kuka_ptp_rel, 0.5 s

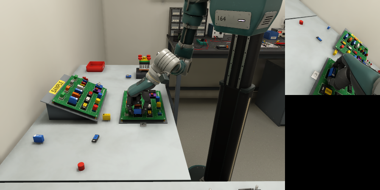R joints -3 12 -25 120 -24 -96 62, 419 -135 37, 1 0 -100, 76 -65 0, 13, tips 14 28 124, 15 66 125, 7 45 63, -10 44 56, -22 42 51. Torso joints 826. Base. Camera 876 420 456, -59 -68 -44, -76 65 1

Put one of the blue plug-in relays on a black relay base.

PTP_REL {A1 0.36, A2 -0.15, A3 0.07, A4 0.88, A5 0.01, A6 -1.10, A7 -0.64}
GRIP(0.0)
SET_thumb({thumb_x 0.1, thumb_y 0.0, thumb_z 0.2})
SET_index({index_x -0.2, index_y 1.1, index_z 0.1})
